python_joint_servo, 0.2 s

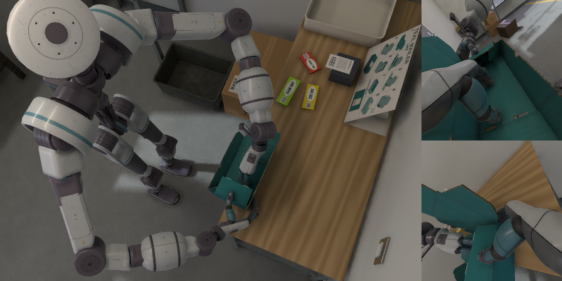R joints 33 47 -54 88 128 -30 12, 595 -96 846, -21 96 -19, 93 14 -35, 88, tips 30 3 153, 29 111 154, 6 112 154. L joints 68 40 -91 94 94 -43 -51, 566 47 802, 0 0 -100, 3 100 0, 76, tips 21 -8 153, 31 -104 154, 6 -105 154. Torso joints 562. Base. Camera 783 -402 2535, -23 28 -93, 91 39 -11
right.servo_j([0.575, 0.814, -0.943, 1.543, 2.236, -0.518, 0.202])
right.gripper.move(0.088)
right.move_thumb(0.030, 0.003, 0.153)
right.move_index(0.029, 0.111, 0.154)
right.move_middle(0.006, 0.112, 0.154)
left.servo_j([1.187, 0.706, -1.592, 1.632, 1.648, -0.750, -0.888])
left.gripper.move(0.076)
left.move_thumb(0.021, -0.008, 0.153)
left.move_index(0.031, -0.104, 0.154)
left.move_middle(0.006, -0.105, 0.154)
torso.move(0.562)
base.move(0.000, 0.000, 0.000)

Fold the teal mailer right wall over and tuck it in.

right.servo_j([0.575, 0.809, -0.942, 1.542, 2.231, -0.508, 0.196])
right.gripper.move(0.086)
right.move_thumb(0.021, 0.004, 0.153)
right.move_middle(0.006, 0.109, 0.155)
left.servo_j([1.186, 0.701, -1.601, 1.622, 1.623, -0.740, -0.868])
left.gripper.move(0.074)
left.move_thumb(0.022, -0.011, 0.153)
left.move_index(0.030, -0.104, 0.155)
left.move_middle(0.006, -0.104, 0.155)
torso.move(0.561)
base.move(0.000, 0.000, -0.001)
